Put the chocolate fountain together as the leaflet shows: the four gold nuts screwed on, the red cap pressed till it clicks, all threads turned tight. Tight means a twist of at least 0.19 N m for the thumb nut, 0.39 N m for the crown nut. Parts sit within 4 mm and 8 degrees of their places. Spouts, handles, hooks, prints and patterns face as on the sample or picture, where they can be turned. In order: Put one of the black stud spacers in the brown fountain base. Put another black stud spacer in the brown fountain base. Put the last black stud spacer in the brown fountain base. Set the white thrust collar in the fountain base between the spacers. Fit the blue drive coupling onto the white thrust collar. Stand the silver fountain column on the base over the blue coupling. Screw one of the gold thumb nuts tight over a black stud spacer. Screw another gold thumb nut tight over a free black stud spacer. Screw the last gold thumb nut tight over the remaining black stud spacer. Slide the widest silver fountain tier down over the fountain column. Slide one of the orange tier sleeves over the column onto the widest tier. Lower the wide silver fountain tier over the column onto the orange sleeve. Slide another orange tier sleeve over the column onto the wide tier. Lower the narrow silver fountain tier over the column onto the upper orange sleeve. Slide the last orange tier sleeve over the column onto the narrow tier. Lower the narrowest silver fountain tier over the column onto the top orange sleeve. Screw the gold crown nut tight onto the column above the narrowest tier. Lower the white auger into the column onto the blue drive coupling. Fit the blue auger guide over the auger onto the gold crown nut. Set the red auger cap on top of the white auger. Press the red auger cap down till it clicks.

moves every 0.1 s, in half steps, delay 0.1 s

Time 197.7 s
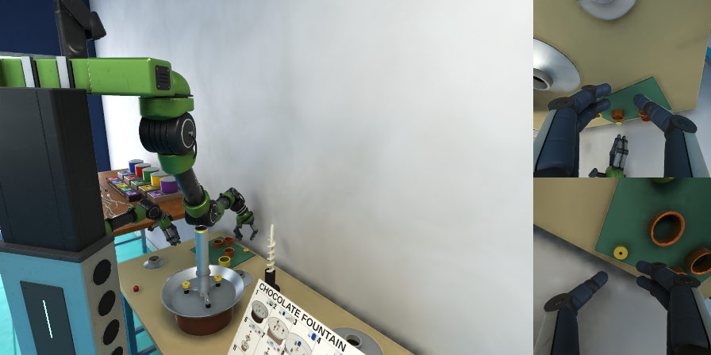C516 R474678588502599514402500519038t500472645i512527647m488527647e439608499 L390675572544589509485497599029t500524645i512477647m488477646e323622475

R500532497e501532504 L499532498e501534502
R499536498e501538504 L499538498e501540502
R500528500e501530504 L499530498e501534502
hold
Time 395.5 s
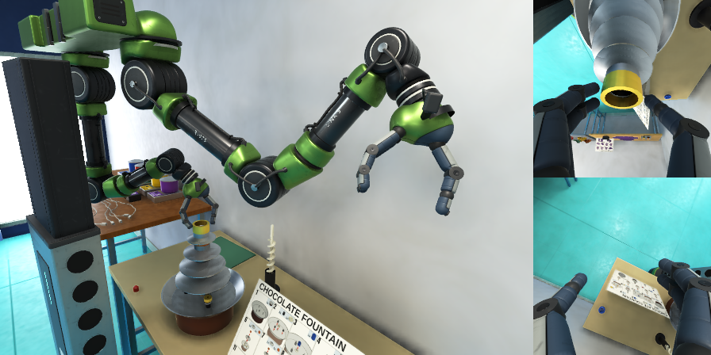C516 R550535351469585458407481531097t500442646i512556647m488556647e498547405 L443606476521588458590500543060t500540645i512462647m488462647e339590514

L497484501
hold
hold
L496498499
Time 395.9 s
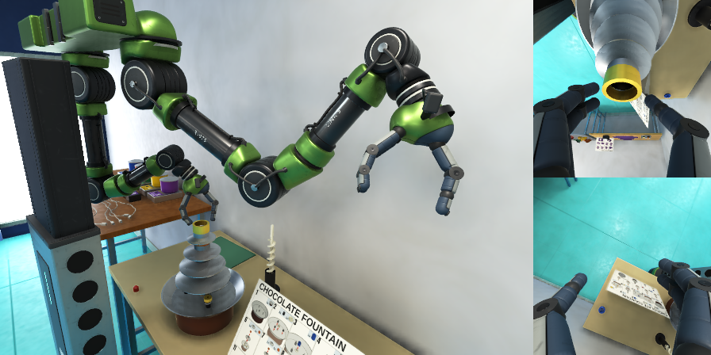C516 R550535351469585458407481531097t500442646i512556647m488556647e498547405 L443604476520588458590500543061t500540646i512462647m488462647e340590514

hold
L498498499t500496500i500504500m500504500
L507490509503498503500t500488500i500512500m500512500
L524480521505498504500t500488500m500512500
L552474540510496508500t500488500i500512500m500512500
L578472556514494509500t500498499i500503499m500501499
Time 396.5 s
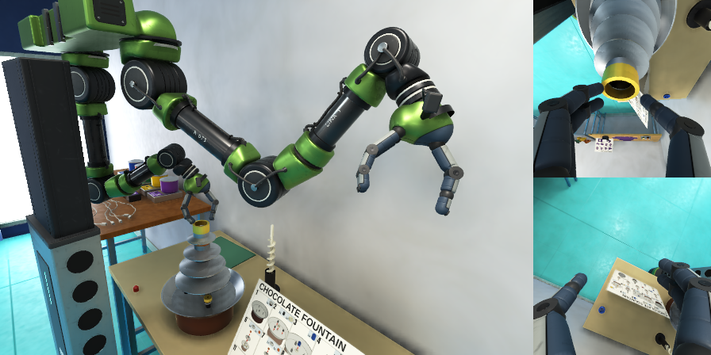C516 R549535351469585458407481531097t500442646i512556647m488556647e498547405 L444602477520589459590500544045t500531646i512468647m488470647e342590513

L606482572520492509500t500493498i500507499m500505499
L624494581524490509500t500492498i500506499m500506499
L634508587526488510500t500496500i500504500m500504500
L636518588528488510500t500499501i500504500m500503500
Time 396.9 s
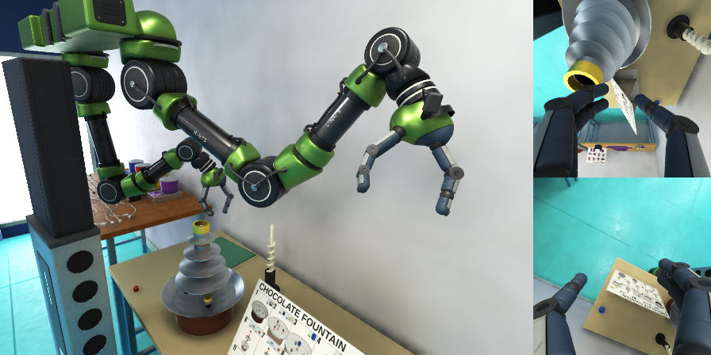C516 R550535351469585458407481531097t500442646i512556647m488556647e498547405 L459600487516593467588501547030t500523644i512475646m488476646e359589510

L639524586528488510500t500490497i500509498m500508498
L639528586529490513500t500500501i500502501m500501501
L636532583529492515500t500493498i500505499m500505499
L626536580527492514500t500505502i500497501m500497501
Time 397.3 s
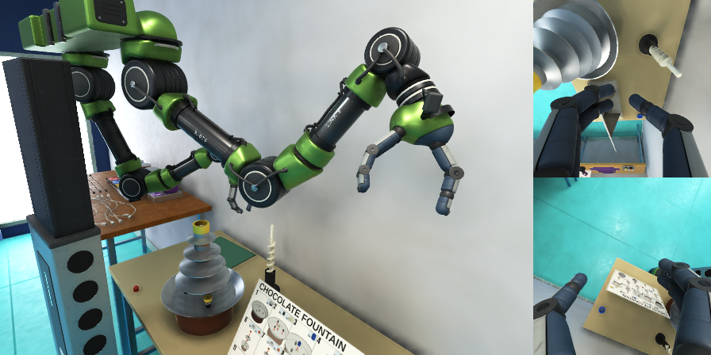C516 R550535351469585458407481531097t500442646i512556647m488556647e498547405 L481603501512598482585500552017t500517643i512482645m488482645e380583509

L608544567524494515500
L583548553522494514500m500497501
L554550534517496511500
L527548518
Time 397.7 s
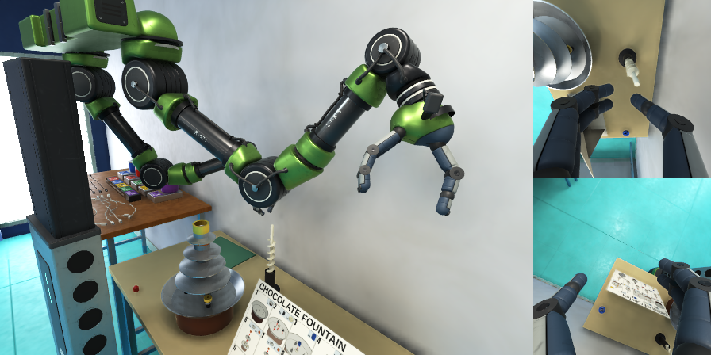C516 R550535351469585458407481531097t500442646i512556647m488556647e497547405 L499610512503600495584500555023t500521645i512480646m488480646e398573510

L510536508506500502500t500501500
hold
hold
hold
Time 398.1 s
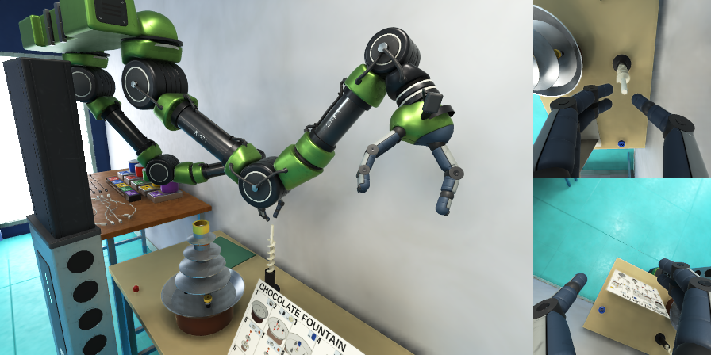C516 R550535351469585458407481531097t500442646i512556647m488556647e497547405 L503616515500600500583500556025t500522645i512480646m488479646e402570510

hold
hold
L500512500
L502526501
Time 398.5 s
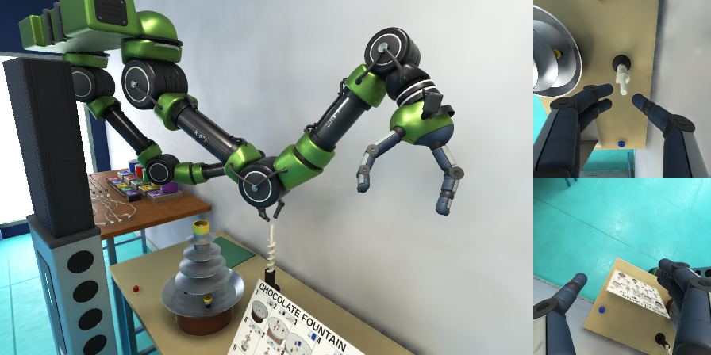C516 R550535351469585458407481531097t500442646i512556647m488556647e497547405 L503617515500600500583500556025t500522645i512480646m488479647e402570510

L501542503
L501552503
L499550502
L497542501
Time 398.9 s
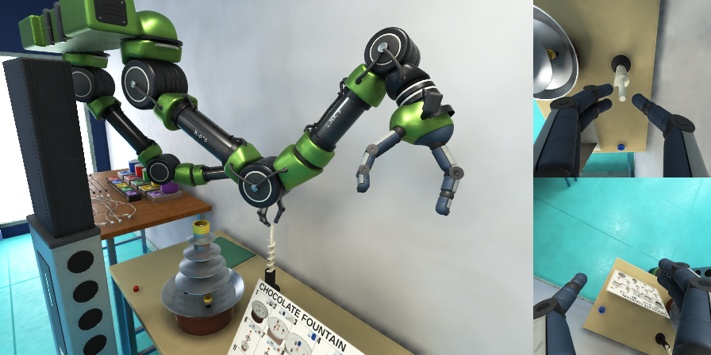C516 R550535351469585458407481531097t500442646i512556647m488556647e497547405 L504623515500600500583500556025t500522645i512480646m488479647e403569510

L496526499
hold
L496504499
hold
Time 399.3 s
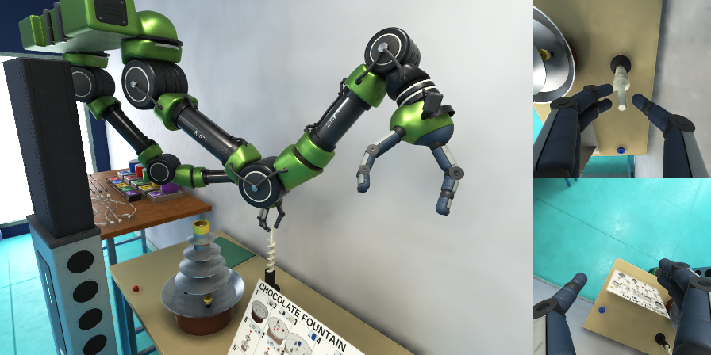C516 R550535351469585458407481531097t500442646i512556647m488556647e497547405 L504628515500600500583500556025t500522645i512480646m488479647e403569510

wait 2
Lt500492500m500509498
hold
Lt500492500m500509498
Lt500491498m500508498
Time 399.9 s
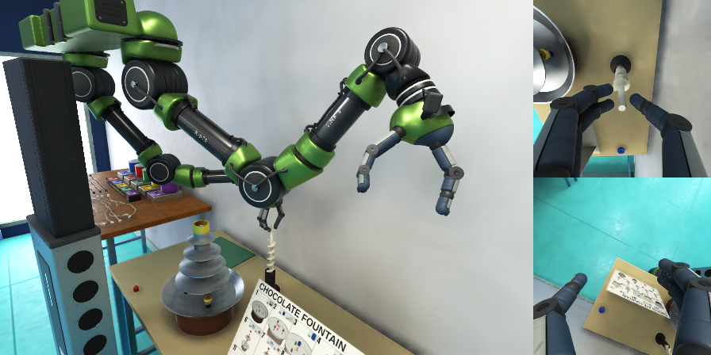C516 R550535351469585458407481531097t500442646i512556647m488556647e497547405 L504628515500600500583500556018t500517645i512480646m488485645e403569510

Lt500490498m500508498
Lt500490497m500508498
Lt500490498m500508498
Lt500490496
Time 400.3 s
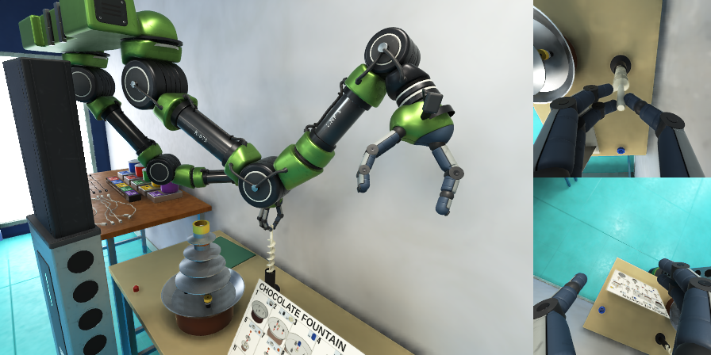C516 R550535351469585458407481531097t500442646i512556647m488556647e497547405 L504628515500600500583500556009t500510645i512480646m488489645e403569510

Lt500491497m500509497
Lm500510496
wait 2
L497482501
L497464501
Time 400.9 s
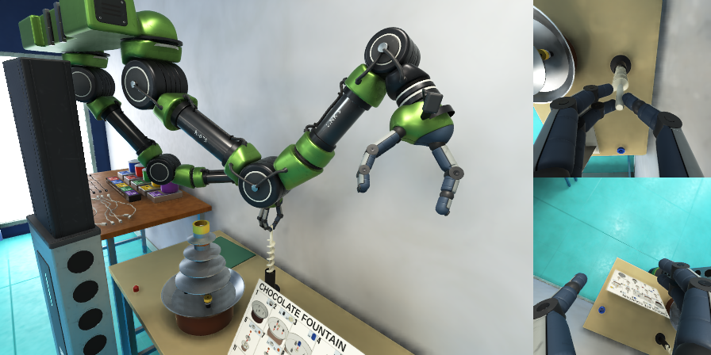C516 R550535351469585458407481531097t500442646i512556647m488556647e498547405 L504628515500600500583500556007t500508645i512480646m488488646e403569510

L497434501
L496412499
L496396499
L496392499
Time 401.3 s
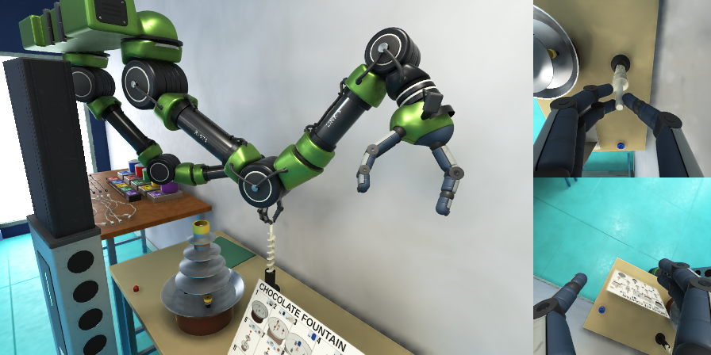C516 R550535351469585458407481531097t500442646i512556647m488556647e497547405 L504619515500600500583500556007t500508645i512480646m488488646e403569510

L496404499
L496424499
L496452501
hold
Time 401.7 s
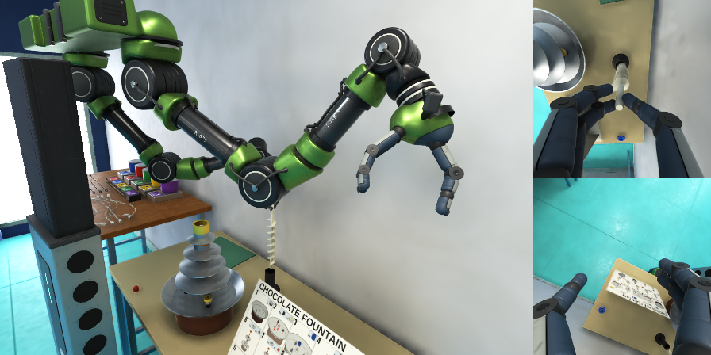C516 R550535351469585458407481531097t500442646i512556647m488556647e497547405 L504605515500600500583500556007t500508645i512480646m488488646e405568510

hold
hold
L496496499
hold
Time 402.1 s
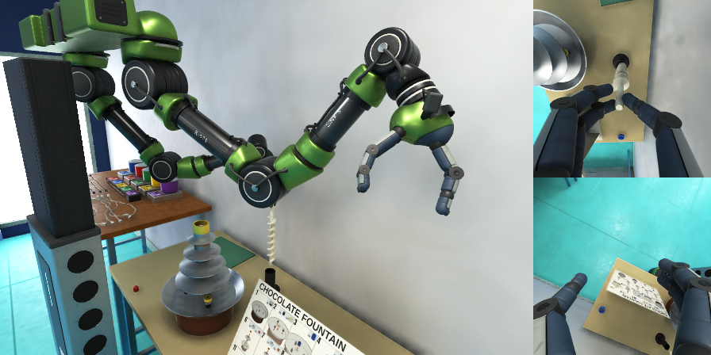C516 R550535351469585458407481531097t500442646i512556647m488556647e497547405 L504603515500600500583500556007t500508645i512480646m488488646e405567510

hold
hold
L497490497
L494484494
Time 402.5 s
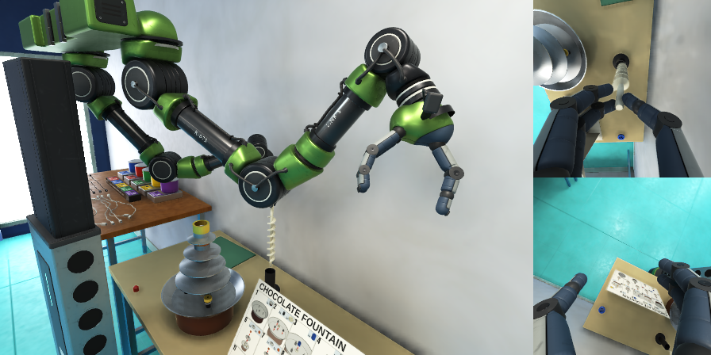C516 R550535351469585458407481531097t500442646i512556647m488556647e497547405 L504603515500600500583500556007t500508645i512480646m488488646e405567510

L493476483502498501500
L491472473
L488468468502496505500
L488466468504494508500
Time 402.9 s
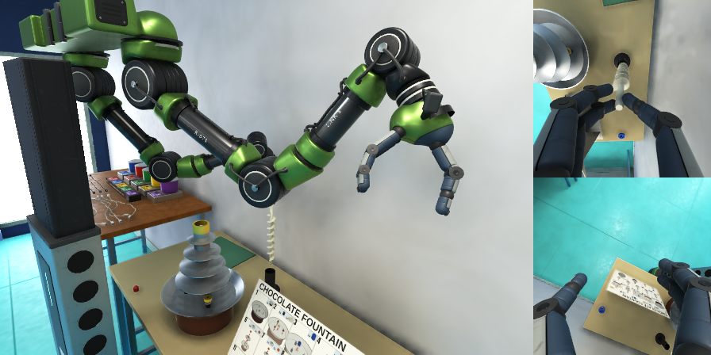C516 R550535351469585458407481531097t500442646i512556647m488556647e497547405 L504600513499600501583500556007t500508645i512480646m488488646e406567509

L486466467504492508500
L487466466504494508500
L488470468
L490476475
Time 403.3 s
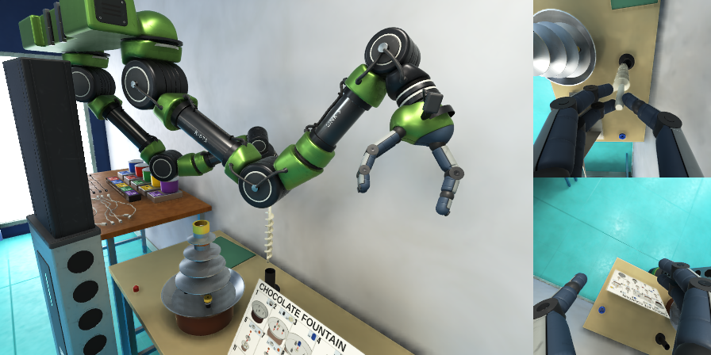C516 R550535351469585458407481531097t500442646i512556647m488556647e497547405 L502594508495600503581502559007t500508645i512480646m488488646e408565506

L492486482
hold
hold
hold
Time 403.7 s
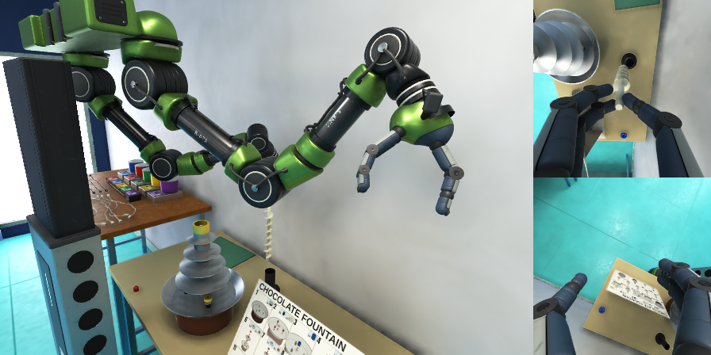C516 R550535351469585458407481531097t500442646i512556647m488556647e497547405 L501592505494600503581503559007t500508645i512480646m488488646e408564504

hold
B497501504
B488506514
B476512530
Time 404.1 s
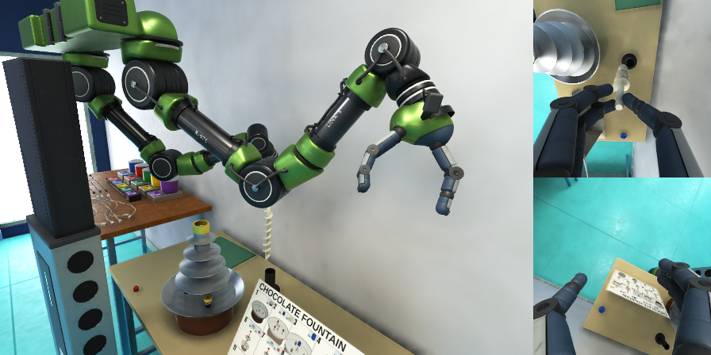C516 R550535351469585458407481531097t500442646i512556647m488556647e497547405 L501593505494600503580503559007t500508645i512480646m488488646e408564504

L487494499 B463517545
B453521558
B445524566
B442526570
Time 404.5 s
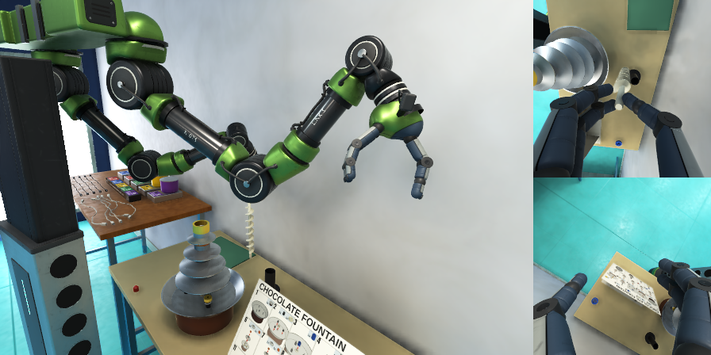C516 R547535370475585454403481517097t500442646i512556647m488556647e489547414 L477592516494600502571503570007t500508645i512480646m488488646e388564501

B442525570
B446523566
B452520558
B462516547
